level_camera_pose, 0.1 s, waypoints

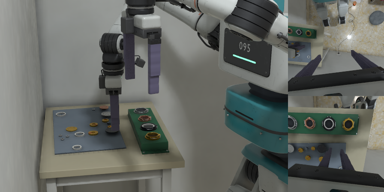R -95 549 1418, 1 100 1, 4 1 -100, 36. L -10 326 1129, 0 100 0, 42 0 -91, 128. Base. Camera 1414, 0 31 95, 100 1 0
R476637604501600501504501400036 L498581532500600500542500409128 B500500500

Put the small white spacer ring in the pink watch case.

R453641594500600500508500400036
